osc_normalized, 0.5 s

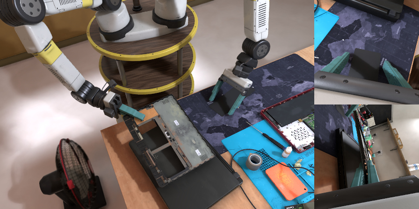R 587 -112 103, 63 76 -14, 16 5 99, 8. L 549 227 19, 24 -50 -83, -90 -44 0, 93. Camera 1109 -110 781, -64 8 -76, 22 97 -8

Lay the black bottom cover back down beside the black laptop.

[-0.002, -0.002, -0.020, 0.000, 0.000, 0.000, 0.99, -0.008, 0.014, 0.159, 0.000, 0.000, 0.000, -0.69]
